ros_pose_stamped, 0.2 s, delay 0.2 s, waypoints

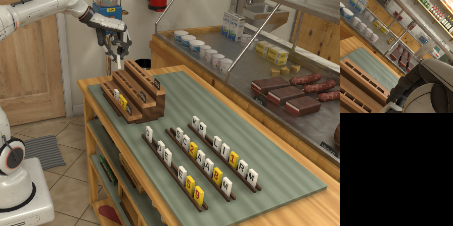R 536 242 250, 19 -10 -98, 98 2 19, 7, tips 21 50 176, 34 77 178, 10 79 178, -14 60 80, -31 60 73. Base. Camera 86 -1033 784, 42 75 -51, 89 -45 6
pose: {position: {x: 0.5365, y: 0.2417, z: 0.2503}, orientation: {x: 0.698, y: 0.708, z: 0.032, w: 0.105}}
gripper: {position: 0.0068}
thumb: {thumb_x: 0.0209, thumb_y: 0.0502, thumb_z: 0.1763}
index: {index_x: 0.0335, index_y: 0.0774, index_z: 0.1784}
middle: {middle_x: 0.0095, middle_y: 0.0790, middle_z: 0.1775}
ring: {ring_x: -0.0140, ring_y: 0.0603, ring_z: 0.0798}
little: {little_x: -0.0312, little_y: 0.0597, little_z: 0.0725}
base: {forward: 0.0000, left: 0.0000, turn_left: 0.000}

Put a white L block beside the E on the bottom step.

pose: {position: {x: 0.5367, y: 0.2864, z: 0.1703}, orientation: {x: 0.697, y: 0.709, z: 0.032, w: 0.100}}
gripper: {position: 0.0000}
thumb: {thumb_x: 0.0233, thumb_y: 0.0695, thumb_z: 0.1698}
index: {index_x: 0.0312, index_y: 0.0671, index_z: 0.1746}
middle: {middle_x: 0.0088, middle_y: 0.0715, middle_z: 0.1741}
ring: {ring_x: -0.0142, ring_y: 0.0607, ring_z: 0.0796}
little: {little_x: -0.0301, little_y: 0.0587, little_z: 0.0730}
base: {forward: -0.0001, left: 0.0003, turn_left: 0.001}
